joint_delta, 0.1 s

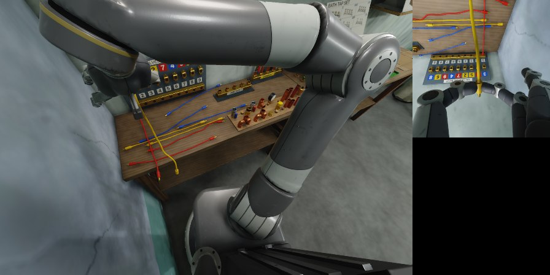R joints 45 40 137 113 -97 99 -40, 392 326 426, 63 29 -72, -30 95 12, 6, tips 0 -20 158, 30 94 177, 0 9 161, -30 94 176. Torso joints 635. Base. Camera 10 148 692, 56 -6 -83, -11 -99 0

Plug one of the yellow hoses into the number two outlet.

R490524469570486458568494t500513493i500500500m500478484r500500499 B500500500
